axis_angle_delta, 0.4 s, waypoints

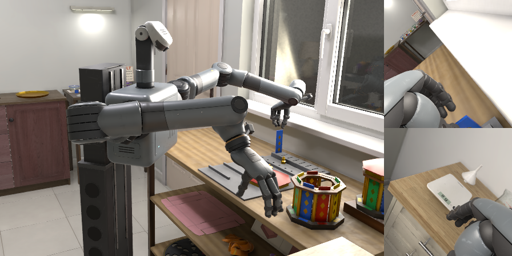R 500 -328 226, 0 0 -100, 85 -53 0, 96, tips 17 -13 122, 29 106 123, 6 107 125, -18 107 121. L 475 662 173, -1 0 -100, 72 -70 -1, 18, tips 17 -29 124, 25 -64 125, 6 -64 125, -13 -40 66. Base. Camera 601 -1248 665, -28 92 -27, 96 29 2

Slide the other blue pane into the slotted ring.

right position: 0.0 0.0 0.0
left position: 0.0 0.1 -2.3; rotation: 0.68 -0.60 -0.43 0.2; gripper: 1.9; thumb: 0.0 0.0 0.0; index: 0.0 0.0 0.0; middle: 0.0 0.0 0.0; ring: 0.0 0.0 0.0
base: 0.0 0.0 0.0
